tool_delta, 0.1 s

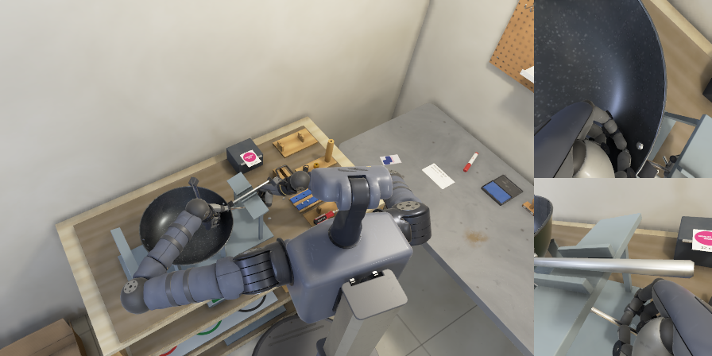R -15 1390 952, -45 76 -48, -58 16 80, 0, tips 17 42 105, 19 56 107, 7 45 63, -11 43 56, -22 42 51. L -123 1313 888, 72 52 46, 63 -77 -13, 0, tips 18 -35 106, 19 -54 108, 6 -45 63, -10 -42 56, -22 -42 51. Base. Camera 1478, 1 78 62, 100 -2 0

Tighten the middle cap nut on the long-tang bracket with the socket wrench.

R501497499526500505500t505522485i509470468r501499499l500500500 L500500501500500500500t500496498i501504498m500501500r500501501l500500500 B500500500
